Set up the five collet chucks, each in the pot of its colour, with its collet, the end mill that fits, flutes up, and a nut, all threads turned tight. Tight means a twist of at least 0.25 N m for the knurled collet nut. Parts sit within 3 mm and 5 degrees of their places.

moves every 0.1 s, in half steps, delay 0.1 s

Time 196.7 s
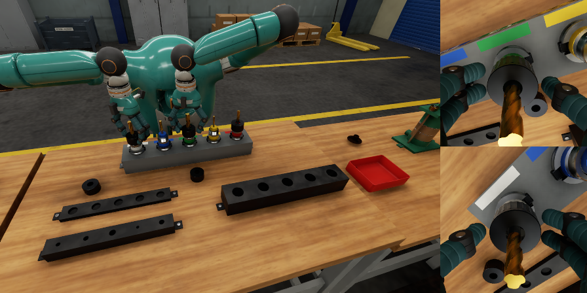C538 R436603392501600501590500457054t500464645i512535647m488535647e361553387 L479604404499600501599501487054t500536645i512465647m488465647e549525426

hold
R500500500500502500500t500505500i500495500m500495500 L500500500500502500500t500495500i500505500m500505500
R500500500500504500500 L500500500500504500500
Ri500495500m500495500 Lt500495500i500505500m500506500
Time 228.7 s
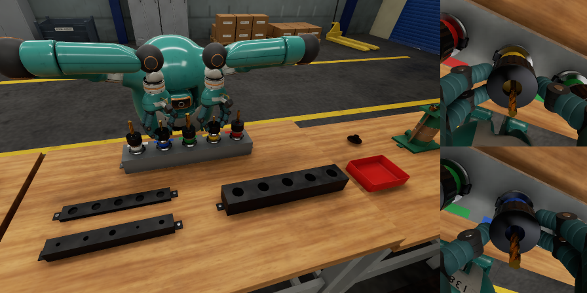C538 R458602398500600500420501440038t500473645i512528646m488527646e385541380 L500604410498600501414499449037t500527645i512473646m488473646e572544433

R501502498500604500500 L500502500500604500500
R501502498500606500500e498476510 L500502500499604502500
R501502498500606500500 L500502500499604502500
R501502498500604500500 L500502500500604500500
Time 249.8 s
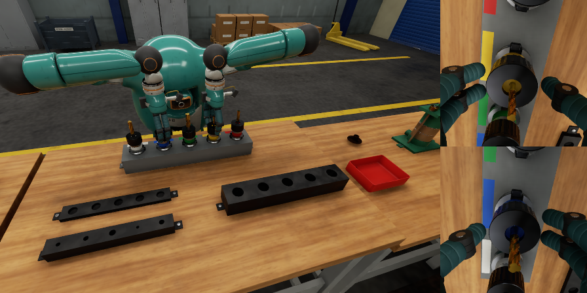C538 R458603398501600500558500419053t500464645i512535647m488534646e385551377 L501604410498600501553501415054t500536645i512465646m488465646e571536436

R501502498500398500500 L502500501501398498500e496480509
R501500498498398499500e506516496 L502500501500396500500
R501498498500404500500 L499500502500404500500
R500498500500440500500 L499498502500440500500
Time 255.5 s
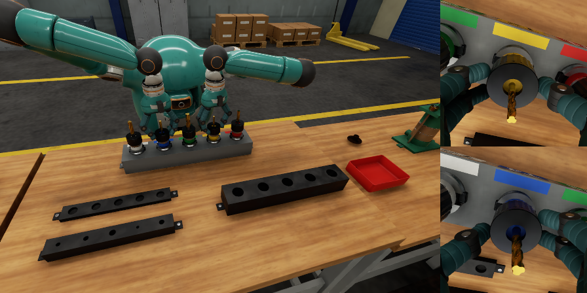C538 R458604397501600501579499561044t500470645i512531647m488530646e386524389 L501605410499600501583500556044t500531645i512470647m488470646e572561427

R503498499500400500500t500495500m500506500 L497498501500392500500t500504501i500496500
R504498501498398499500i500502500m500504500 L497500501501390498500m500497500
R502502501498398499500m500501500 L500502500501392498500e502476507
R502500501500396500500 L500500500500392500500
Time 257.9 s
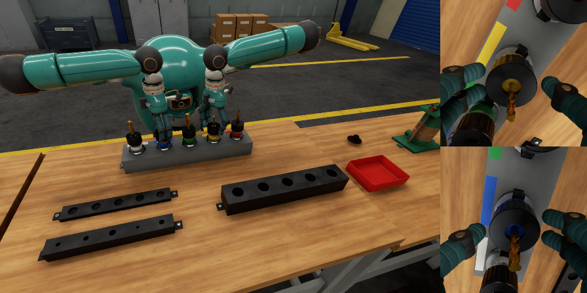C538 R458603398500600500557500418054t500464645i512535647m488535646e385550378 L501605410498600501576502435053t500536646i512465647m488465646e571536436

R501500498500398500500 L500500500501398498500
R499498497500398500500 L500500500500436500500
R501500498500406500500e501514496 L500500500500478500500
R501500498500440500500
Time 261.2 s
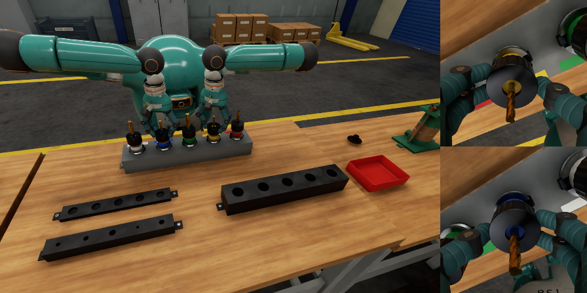C538 R459604398500600501405500531037t500472645i512527646m488526646e386538382 L500605410499600501407499536037t500527645i512473646m488473646e572550431

R500502496500604500500 L503502499499602502500
R500502496500596500500 L501502498499596502500
R500502496500560500500 L501502498500558500500
Re500492504 L499502497502520501500
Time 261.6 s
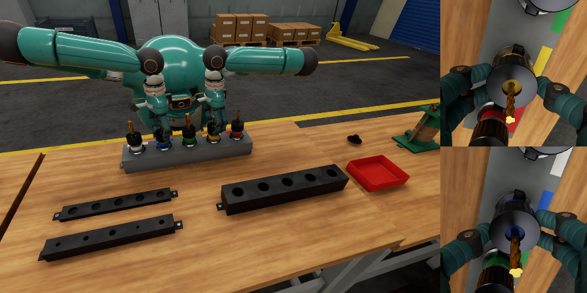C538 R459604398500600501452499588037t500473645i512527646m488526646e386534384 L500605410499600500456499590037t500527645i512472646m488473646e573554430

L499502497502504501500
R501502498
R501502498498506499500 L499502497500506500500
R499502497500534500500 L501502498500534500500
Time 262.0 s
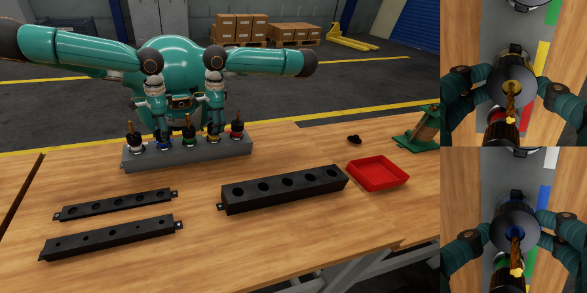C538 R459604397501600501461499592037t500473645i512527646m488526646e386532385 L500605410499600501464499593037t500527645i512472646m488473646e573554429

R499502497500558500500 L501502498500558500500e503508499
R499502497500542500500 L499502497500544500500
L499502497
R501502498500504500500 L499502497502506501500
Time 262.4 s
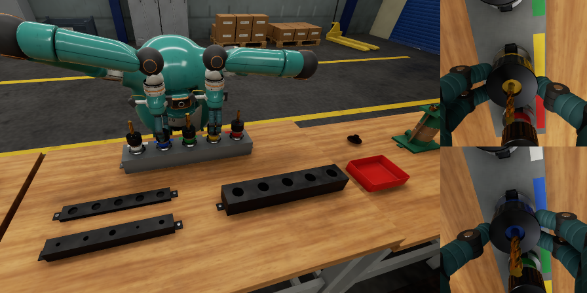C538 R459604397501600501488499599037t500473645i512527646m488526646e386531385 L501605410499600500491500600037t500527645i512472646m488473646e573555429

hold
hold
R499502497498534499500
R499502497499562502500
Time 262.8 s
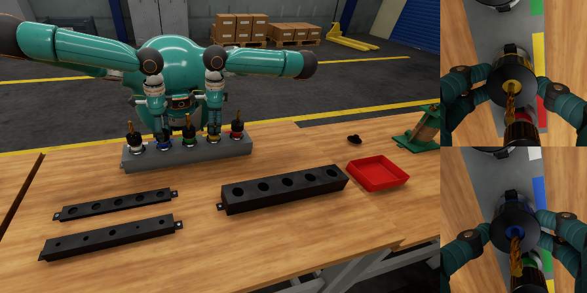C538 R459604397501600501489499599037t500473645i512527646m488526646e386531385 L501605410499600501492499600037t500527645i512472646m488473646e573555429

R499502497499546502500
hold
hold
hold
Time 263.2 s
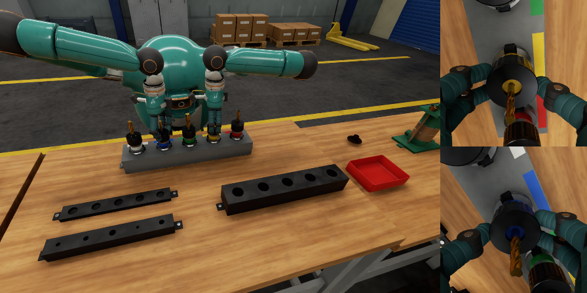C538 R458604397500600501518499598037t500473645i512527646m488527646e386530386 L501605410499600501492499600037t500527645i512472646m488473646e573555429

Rt500515495i500488497m500488497 L499500497t500485495i500513497m500512497
R501500498t500501500i500499500m500499500 Lt500499500i500501500m500501500
Rt500499500i500501500m500501500 Lt500501500i500499500m500498500
Rt500497500i500502500m500502500 Lt500502500i500497500m500497500
Rt500497500i500503500m500503500 Lt500502500i500496500m500496500
R501496498t500493500i500506500m500506500 L500496500t500506500i500493500m500493500
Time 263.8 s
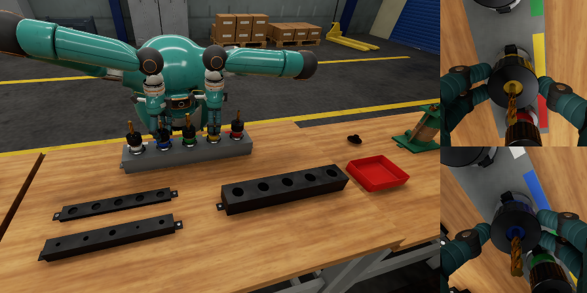C538 R458604397500600501518499598043t500470645i512530647m488530646e386530386 L500605410499600501493499600042t500531645i512471646m488471646e573555429

R501478498i500507500m500506500 L502480501t500507500
R500456500i500505500m500504500 L500460500t500505500
R499436502i500502500e490470522 L500440500500496500500t500502500
R498426499t500499501 L499428502500494500500
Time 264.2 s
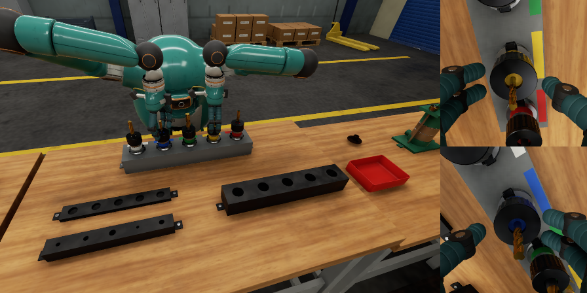C538 R458599397500600500519500598055t500464645i512536647m488535646e385528387 L501601410499600501493499600055t500537645i512465646m488465646e572553429

R497434497e496488511 L502434501500490500500e494460510
R492448493e486486514 L509448499500486500500
R472462479 L530464494500484500500
R450468464500502500500 L552476492500482500500
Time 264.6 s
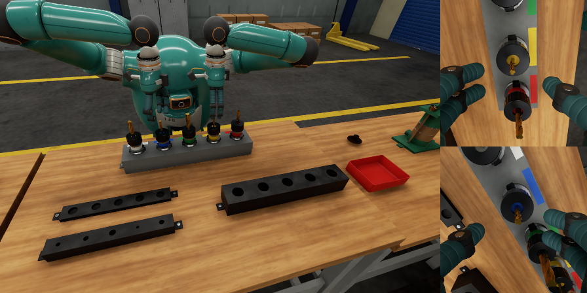C538 R457584396501600500519500598056t500463646i512536646m488536646e380523392 L502586410499600501484499599056t500537645i512464646m488465646e573545433

R431476452 L573482489500478500500
R419480443 L589482487501476498500
R414484439 L598484484501474498500
R417488438 L598486484498472499500e539500566
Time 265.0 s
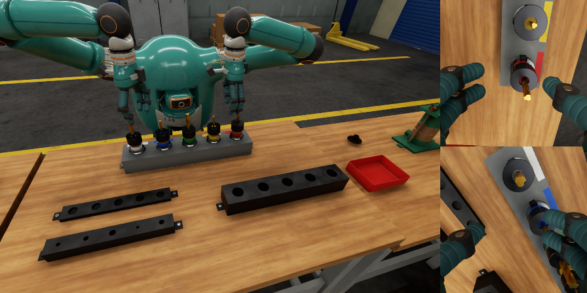C538 R443579386501600501519499598056t500463646i512536646m488536646e369526395 L517582408499600501470499595056t500537645i512464646m488465646e580546442

R415490437 L600488485498470499500
R414492439 L600488485501472498500
R414494439 L598492484501472498500
R415496437e463518524 L598494484499472497500
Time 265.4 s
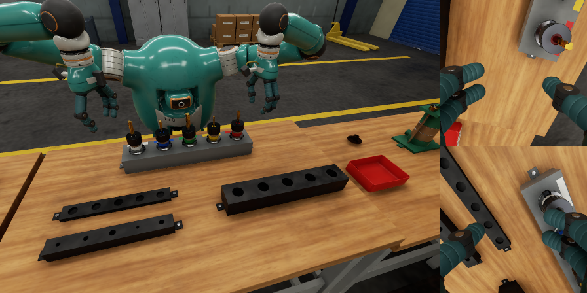C538 R424576372501600501519499598056t500463646i512536646m488536646e356533400 L539579404499600500450499587056t500537645i512464646m488465646e587547456

R415500437e471514521 L600496485498472499500
R414502439 L600498485500472500500
R419506443 L591502486501474498500
R427512449 L580510486501476498500
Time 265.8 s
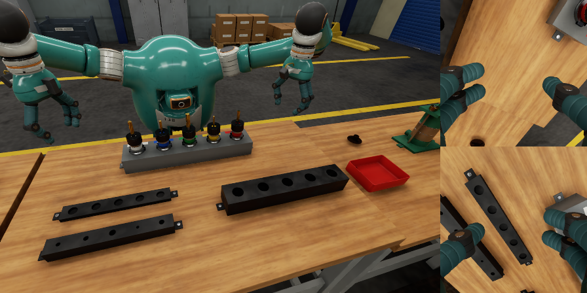C538 R405576358501600501519499598056t500463646i512536646m488536646e349537404 L561578401499600499432500574056t500537645i512464646m488465646e591548464

R448516461 L557514490499482497500
R468518477 L536516495499488497500
R486512491 L516510498
hold
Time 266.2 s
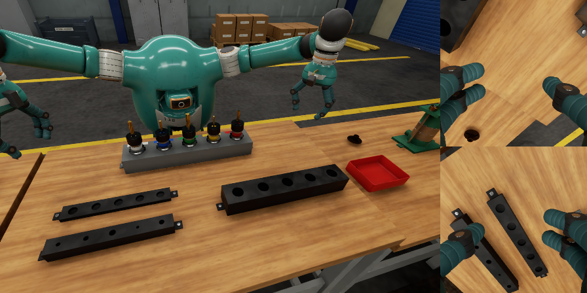C538 R393579350501600501519499598056t500463646i512536646m488536646e346540405 L575580399500600500423500563056t500537645i512464646m488465646e592550466

L500502500500500500500
hold
hold
hold
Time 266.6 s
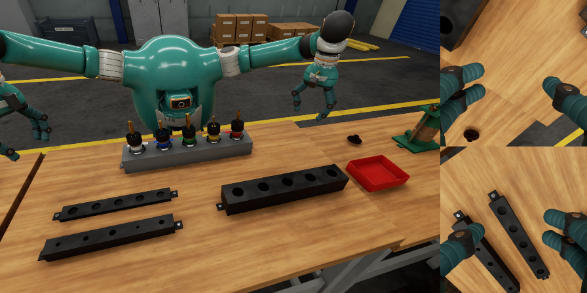C538 R392580349501600500520500598056t500463646i512536646m488536646e346540405 L576581399500600499422500563056t500537645i512464646m488465646e592550467

hold
hold
hold
hold
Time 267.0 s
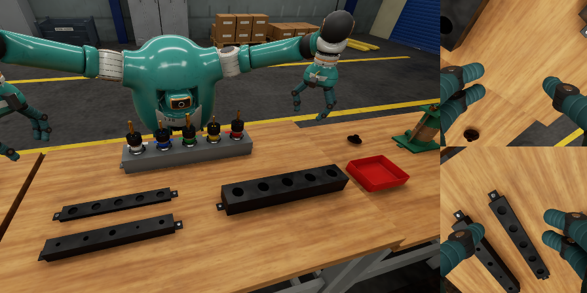C538 R392580349501600500520500598056t500463646i512536646m488536646e346540405 L576581399500600499422500563056t500537645i512464646m488465646e592550467

hold
hold
hold
hold
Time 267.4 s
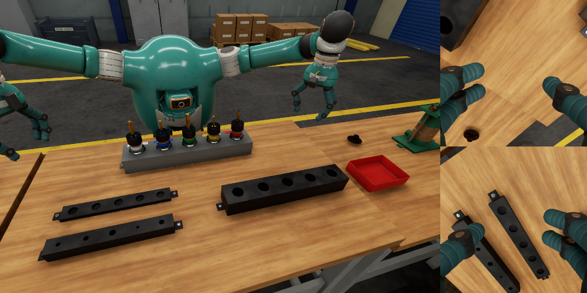C538 R392580349501600500520500598056t500463646i512536646m488536646e346540405 L576581399500600499422500563056t500537645i512464646m488465646e592550467

done
